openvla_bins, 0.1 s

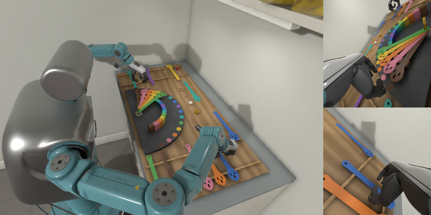R 266 211 788, -1 74 67, 95 -20 24, 13, tips 18 27 107, 17 67 108, 6 43 74. L -131 -155 1121, 0 74 68, -99 -11 12, 13, tips 18 -27 106, 17 -66 108, 6 -43 74. Base. Camera 719, 1 -74 -67

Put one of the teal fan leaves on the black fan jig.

128 128 128 128 128 128 33 128 128 128 128 128 128 128 128 128 119 118 141 127 117 119 33 128 128 128 128 128 128 128 128 128 128 128 128
